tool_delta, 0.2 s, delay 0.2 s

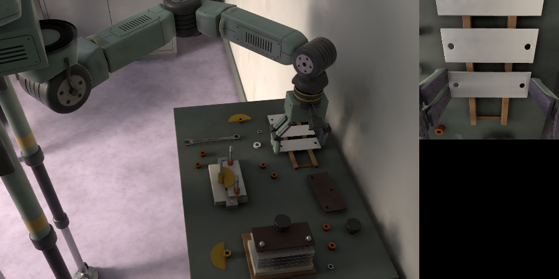R 212 735 762, 0 100 -1, 99 0 12, 103. Base. Camera 1528, -1 69 73, 100 1 0

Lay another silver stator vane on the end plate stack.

R497495481500500505496 B500500500
